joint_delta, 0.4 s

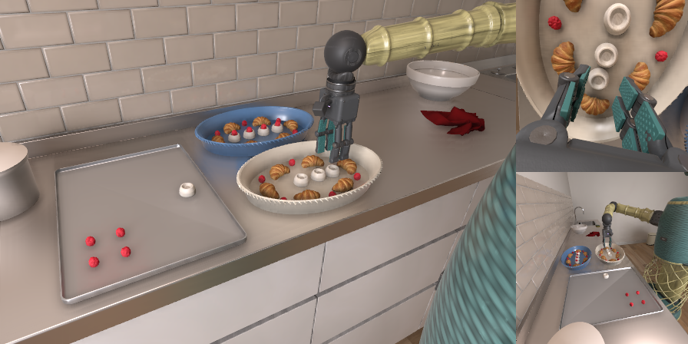R joints 112 58 69 125 98 82 -16, 598 -233 78, 0 -1 -100, 99 -16 0, 43. Torso joints 610. Base. Camera 107 366 475, 68 -51 -53, -60 -80 1

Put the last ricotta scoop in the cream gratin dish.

R489381525435533491548457 T499 B500500500
